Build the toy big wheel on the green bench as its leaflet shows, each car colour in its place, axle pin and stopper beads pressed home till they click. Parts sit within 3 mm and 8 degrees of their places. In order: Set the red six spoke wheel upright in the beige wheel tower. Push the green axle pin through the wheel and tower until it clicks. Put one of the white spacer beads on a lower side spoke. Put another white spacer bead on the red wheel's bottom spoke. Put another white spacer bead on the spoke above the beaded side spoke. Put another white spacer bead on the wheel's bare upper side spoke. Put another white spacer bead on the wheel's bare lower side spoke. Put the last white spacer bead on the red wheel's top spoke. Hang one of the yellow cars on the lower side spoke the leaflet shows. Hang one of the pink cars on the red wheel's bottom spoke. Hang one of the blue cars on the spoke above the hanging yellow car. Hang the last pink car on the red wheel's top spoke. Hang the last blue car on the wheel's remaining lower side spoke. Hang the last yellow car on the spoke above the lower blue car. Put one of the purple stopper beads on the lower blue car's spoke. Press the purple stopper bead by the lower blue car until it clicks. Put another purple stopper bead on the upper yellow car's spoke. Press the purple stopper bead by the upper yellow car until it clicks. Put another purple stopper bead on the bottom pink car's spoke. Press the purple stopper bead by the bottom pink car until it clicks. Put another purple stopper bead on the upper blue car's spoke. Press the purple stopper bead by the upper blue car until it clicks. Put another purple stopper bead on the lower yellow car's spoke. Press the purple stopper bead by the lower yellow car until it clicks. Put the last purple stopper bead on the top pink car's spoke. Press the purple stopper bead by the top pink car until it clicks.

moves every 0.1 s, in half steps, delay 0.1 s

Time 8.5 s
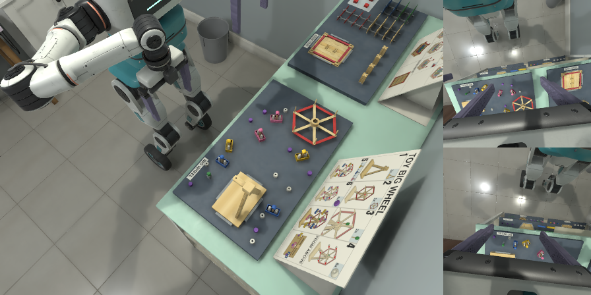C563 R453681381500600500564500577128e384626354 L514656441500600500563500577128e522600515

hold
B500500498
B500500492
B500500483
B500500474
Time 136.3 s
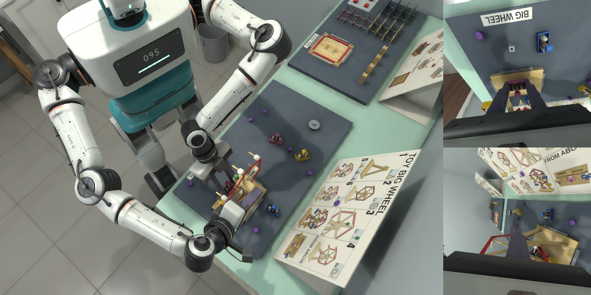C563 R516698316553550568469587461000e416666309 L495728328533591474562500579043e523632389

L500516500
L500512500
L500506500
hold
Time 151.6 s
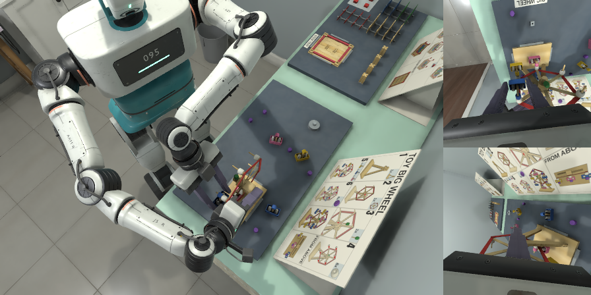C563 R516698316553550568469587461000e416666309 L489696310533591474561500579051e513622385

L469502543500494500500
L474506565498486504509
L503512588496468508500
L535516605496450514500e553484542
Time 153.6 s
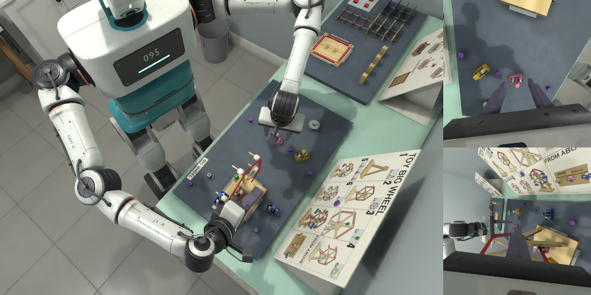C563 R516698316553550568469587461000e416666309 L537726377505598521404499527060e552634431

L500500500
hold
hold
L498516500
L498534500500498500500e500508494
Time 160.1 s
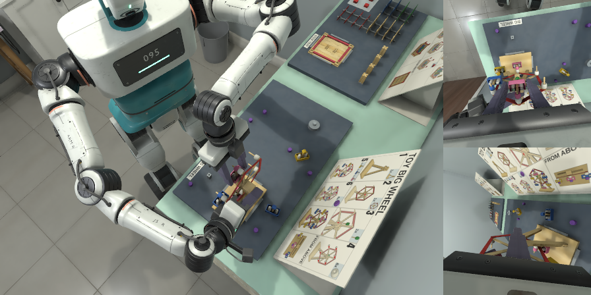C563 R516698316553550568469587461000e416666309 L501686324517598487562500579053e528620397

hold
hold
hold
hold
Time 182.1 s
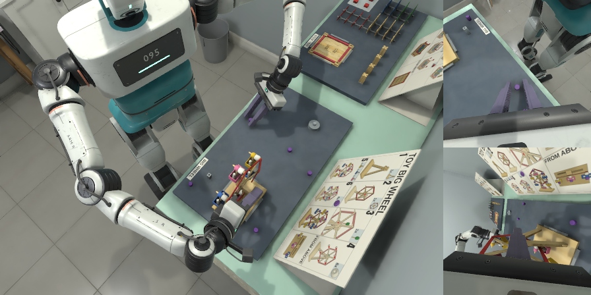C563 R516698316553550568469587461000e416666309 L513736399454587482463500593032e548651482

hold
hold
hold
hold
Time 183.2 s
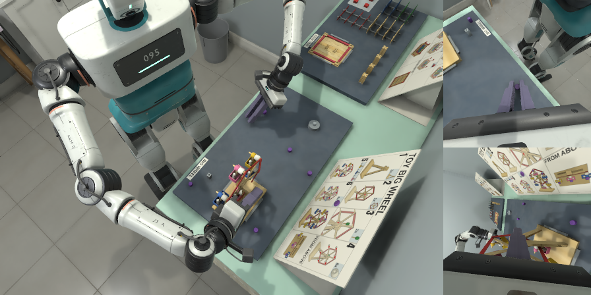C563 R516698316553550568469587461000e416666309 L514734399454587482463500593014e548650483

L499462456519534467500
L498488448517532465500
L502494446513530462500
L502492448507530460500
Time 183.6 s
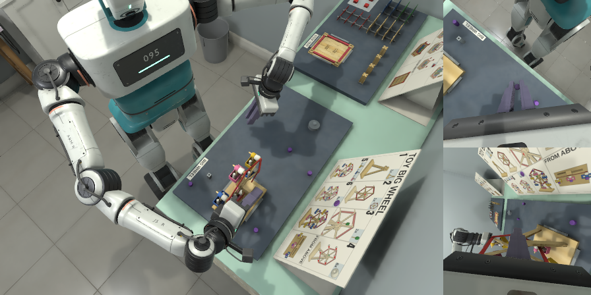C563 R516698316553550568469587461000e416666309 L513724391474596503486493599014e555646458

L502488450503528458500
L500486454499526456500
L495484456495524456500
L491484458491524458500
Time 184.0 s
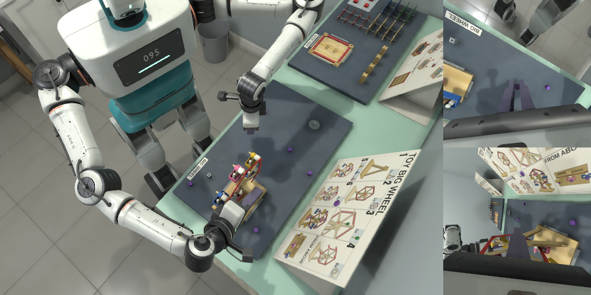C563 R516698316553550568469587461000e416666309 L514722380508599509505491599014e553641432

L487484460487524460500e461470415
L485482458485524460500
L481482461481524461500
L477482461479522463500
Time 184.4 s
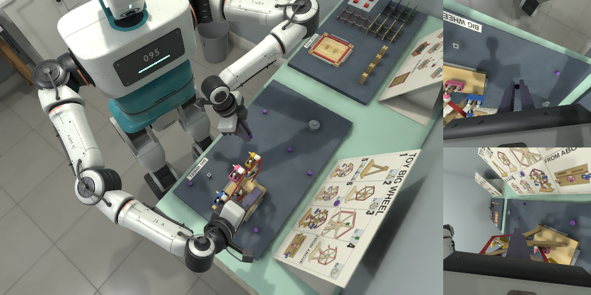C563 R516698316553550568469587461000e416666309 L511718370539592496521496598014e545635412

L475482457477522467500
L475482455475524469500e432478432
L476480451471526471500e428466440
L480478445471526473500e432478450
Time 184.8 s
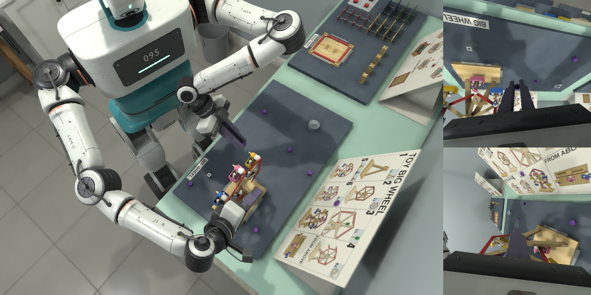C563 R516698316553550568469587461000e416666309 L506714361559575472538505593014e532631396

L492480438471524477500
L506484438473522481500
L516490453482518487500
L519494469490512492500
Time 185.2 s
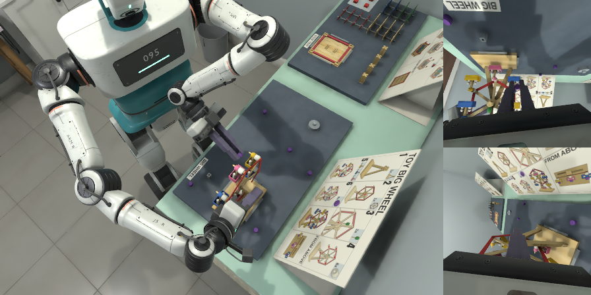C563 R516698316553550568469587461000e416666309 L504710347564555446556515582014e521628388

L512498486494506496500
hold
hold
L500500500
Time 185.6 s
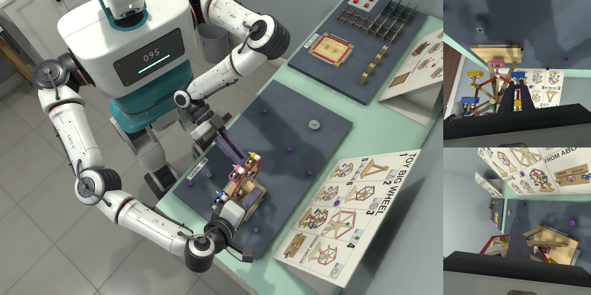C563 R516698316553550568469587461000e416666309 L507709343563549439561517577014e521627388

hold
hold
L504500498500502500500
L506502494
L506502494500502500500
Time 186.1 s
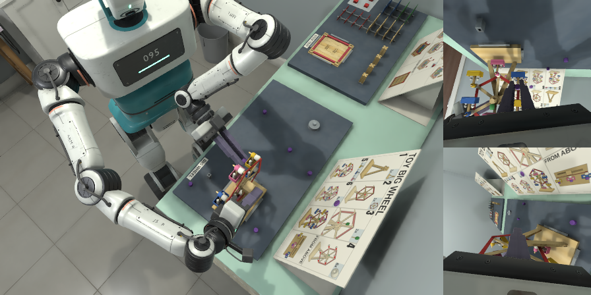C563 R516698316553550568469587461000e416666309 L507709343562549439562517577014e521627389

L506500494
L508500496
L508500496
L506500494
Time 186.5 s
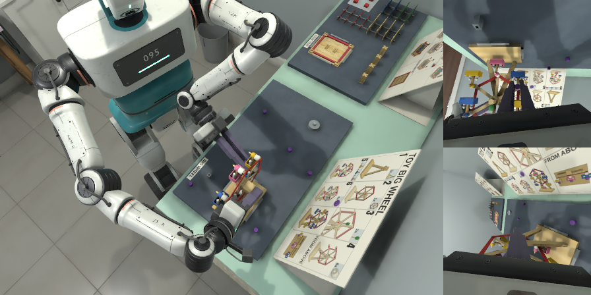C563 R516698316553550568469587461000e416666309 L509709342562549439562517577014e522626389

L506500494
R498500502 L508500496498502498500
L508500496
hold
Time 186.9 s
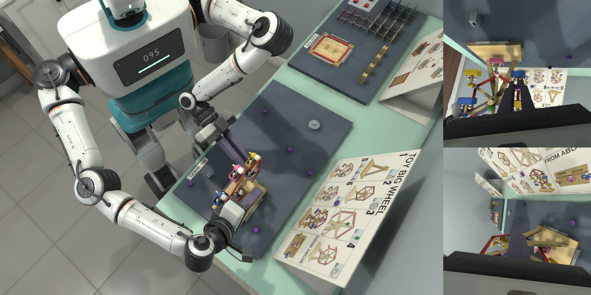C563 R516698316554550568469587461000e416666309 L510709341562548438563517576014e523626390

R498500502
hold
hold
R500500500 L500500500500498500500
L496500502
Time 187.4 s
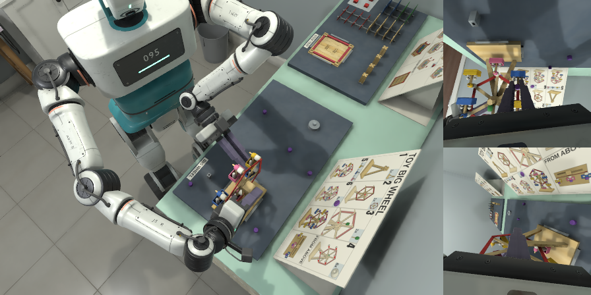C563 R516698316554550568469587461000e416666309 L510709341562548438563517576014e523626390

hold
hold
hold
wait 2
L500500500500500500510
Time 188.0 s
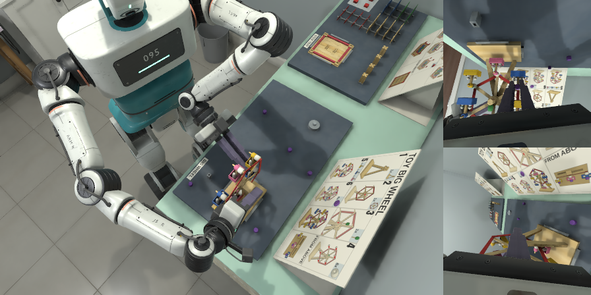C563 R516698316553550568469587461000e416666309 L510709341562548438562517576014e523626390

L500498500500500500507
hold
L500500500
hold
hold
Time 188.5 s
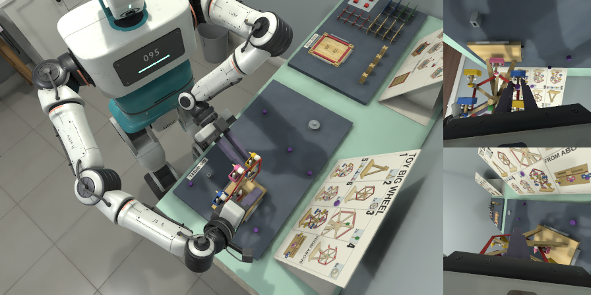C563 R516698316553550568469587461000e416666309 L510709341562548438562517576021e523626390

L496500504
L488500508
L484502511
L486504510
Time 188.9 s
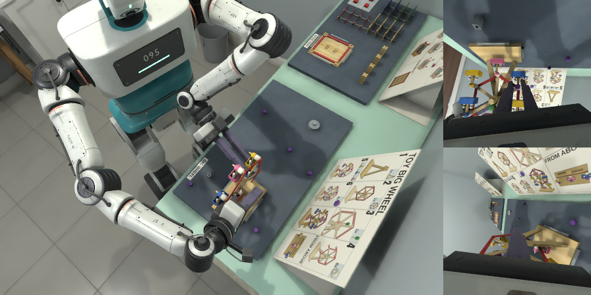C563 R516698316553550568469587461000e416666309 L508709342562548438562518576021e522626389

L492504508
hold
hold
L500500500500500500479
hold
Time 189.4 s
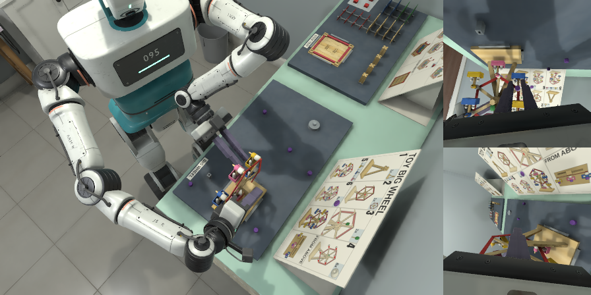C563 R516698316553550568469587461000e416666309 L506710343562548438562517576021e521628388

hold
hold
L500500498
L502500496
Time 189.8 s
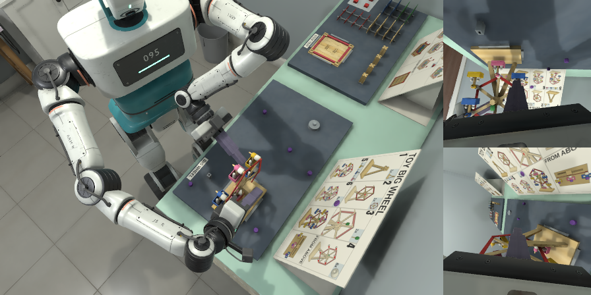C563 R516698316553550568469587461000e416666309 L506710343562548438562517576000e521628388

L506500496
L508500496
R498500502 L510500494500502500500
R496500504 L512500494
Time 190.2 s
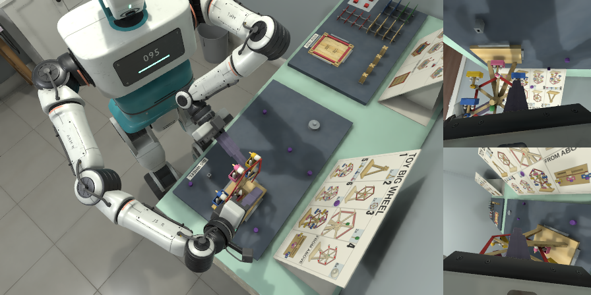C563 R516698316553550568469587461000e416666309 L507710343562548438562517576000e521627388

R494502506 L514498492500502498500
R492502506 L516498489
R492502508 L518498487
L518496487
